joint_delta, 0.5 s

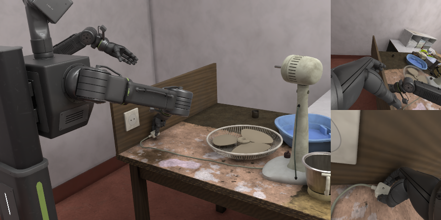R joints 67 24 -88 71 97 -42 -14, 551 -2 35, -23 15 -96, 57 82 -1, 24, tips 13 20 104, 17 57 105, 5 56 105, -8 34 48, -17 32 45. L joints 77 54 -55 115 84 -61 84, 515 87 375, -9 -79 -60, -98 -2 17, 81, tips 13 10 103, 18 -89 104, 3 -89 105, -11 -90 102, -24 -88 86. Torso joints 638. Camera -593 -1039 646, 73 61 -31, 62 -78 -7

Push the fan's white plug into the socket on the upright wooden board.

R532551488572494505526485t505544475i500474489m499477488r500500499l500500500 L499500500501499501501500
